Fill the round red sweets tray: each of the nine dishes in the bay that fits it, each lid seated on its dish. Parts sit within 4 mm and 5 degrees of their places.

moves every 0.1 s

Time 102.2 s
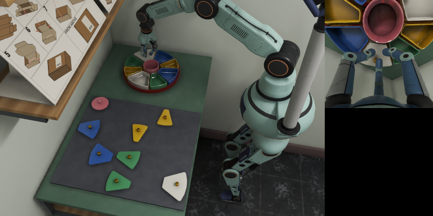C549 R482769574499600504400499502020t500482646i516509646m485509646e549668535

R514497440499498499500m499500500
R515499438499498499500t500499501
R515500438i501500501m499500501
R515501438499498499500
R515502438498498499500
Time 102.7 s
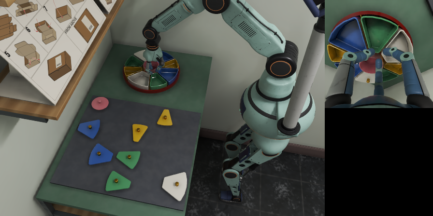C549 R490769540499600503400500498023t500481647i517510647m483509647e553651518

R514503438498498499500
R514504439
R514505440499498500500
R515506439499498500500
R514506440498498499500
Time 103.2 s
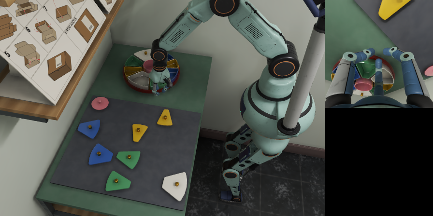C549 R499771507500600502400500495023t500481647i517509647m483509647e556643502

R514507441498498499500
R513508445499498500500
R512508450
R509508463499499500500
R506508476
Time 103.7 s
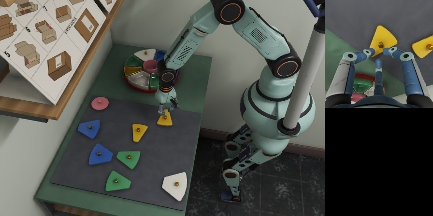C549 R505775481500600501400500492023t500481647i517509647m483509647e556642489

R502505489
hold
R500500500499500500500
R500500500
hold
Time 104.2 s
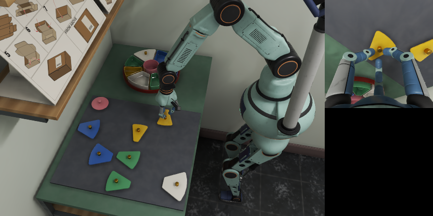C549 R506776479500600500400500492023t500481647i517509647m483509647e556643487

R500501500
R499508499
R499515499
R499518499
R499516500
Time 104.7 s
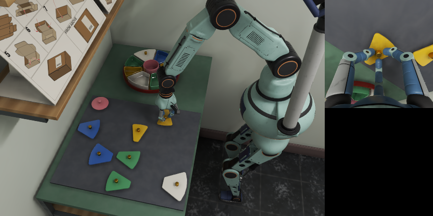C549 R505783479500600500400500492023t500481647i517509647m483509647e553646487

R500509500
hold
Rt500499500
Rm500501500
Rt500505500i495498500m505498500
Rt500505500
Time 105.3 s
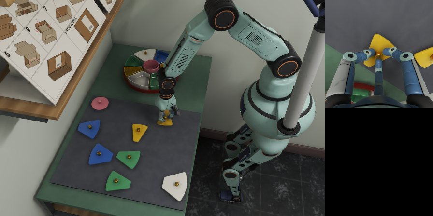C549 R505784479500600500400500492019t500483647i515509647m485509647e552648487

R500502500t500505500i495497500m505497500
Rt500505500i495497500m505497500
Rt500501500i495497500m500499500
Rt500503499i496498498m504498498
Rt500508495i489494493m511493493
Rt500514493i484491489m518490489
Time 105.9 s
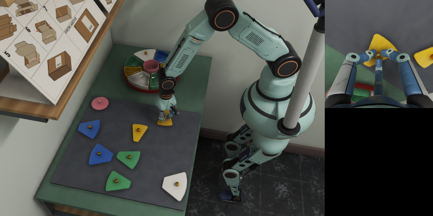C549 R505784479500600500400500492011t500486647i511507647m488507647e552648487

Rt500515492i482489488m520488487
Rm519489488
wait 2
R500499501
R501490502500499500500
R501479507500497500500
R503476523500487500500
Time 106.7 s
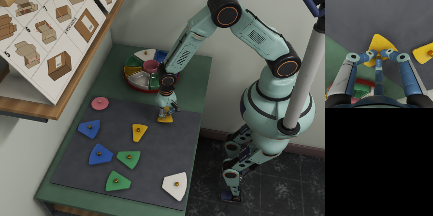C549 R505778481500600500401500487010t500487646i511506646m489507646e554645488

R504479540500476500500
R505484551500469499500
R505487557501465500500
R506490560501463500500
R506491560501462500500
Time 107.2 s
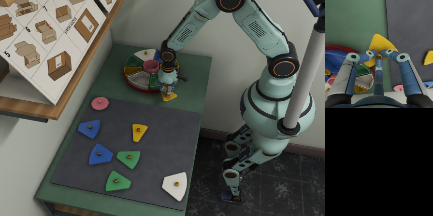C549 R508771511500600499427500432010t500487646i511506646m489507646e560639502

R506492561501462500500
R506493561502462500500
R506495561502462500500
R506496560501462500500
R506497559501462500500
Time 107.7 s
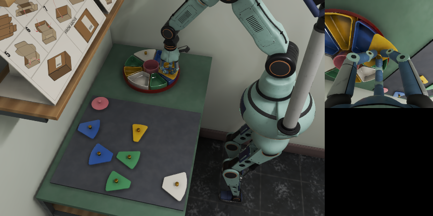C549 R511767544500600499489499401010t500487646i511506646m489507646e563639517

R506498560502462500500
R505502553502467500500
R504506546501471500500
R503510531501481500500
R502512519501490500500
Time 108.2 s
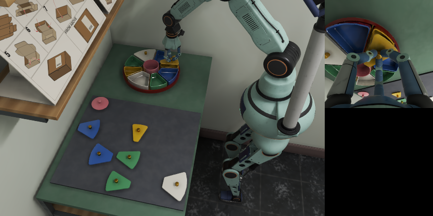C549 R513770567500600500538500408009t500487646i511506646m489507646e564645531

R501508508501496500500
hold
hold
hold
hold
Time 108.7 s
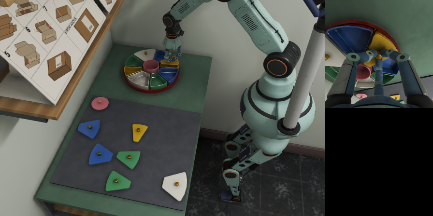C549 R513772568500600500540500409009t500487646i511506646m489507646e563647532

R499504498500501499500
R498508496500501498500
R498509497
R499508499
R500508501
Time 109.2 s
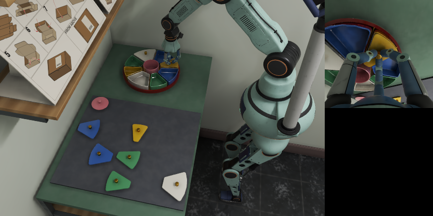C549 R513775567502600500540500408009t500487646i511506646m489507646e561649532

R500507501
hold
Ri482490488m517488488
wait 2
Rt500507497i491495495m509494495
Rt500500501i500500501m501500500
Rt500498500i502501500m498501500
Rt500496500i504502500m497502500
Rt500495499m496502499
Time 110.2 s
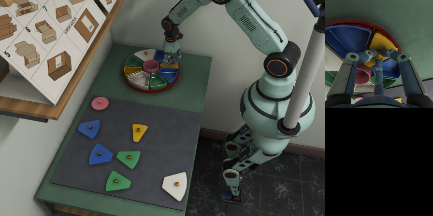C549 R513776568501600501540500408013t500486646i512507646m487508646e560650533

Rt500496500i503502500m497502500
R500499499t500496501i503502501m497502501
R499489497t500497501i503502501m497501501
R497479491500503500500i503501501m499501501
R491480474500511500500
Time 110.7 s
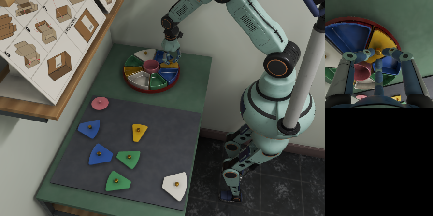C549 R512772566501600501538500407022t500481646i516509647m484510646e562647531

R484486456500519500500
R479493444500524500500i500501500
R477497440500526500500
R478500439499527500500m499500500
R478500438499528501500
